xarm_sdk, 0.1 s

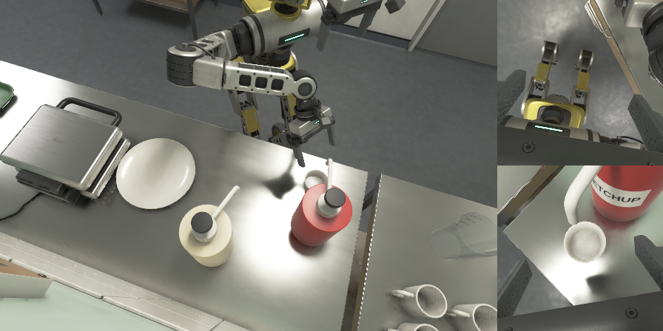R 498 -137 1042, 55 10 -83, 17 -98 0, 110. L 340 -34 1277, 0 0 -100, 0 -100 0, 110. Camera 761 -501 1758, -39 21 -90, 44 90 2
right.set_servo_cartesian([498.4, -137.1, 1042.3, -179.9, -33.7, 9.9])
right.set_gripper_position(850)
left.set_servo_cartesian([339.8, -33.7, 1277.3, 179.9, 0.0, 0.1])
left.set_gripper_position(850)

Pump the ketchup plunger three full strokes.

right.set_servo_cartesian([510.8, -144.4, 1096.0, -179.9, -36.6, 10.0])
left.set_servo_cartesian([340.0, -33.9, 1277.2, 179.9, 0.0, 0.1])
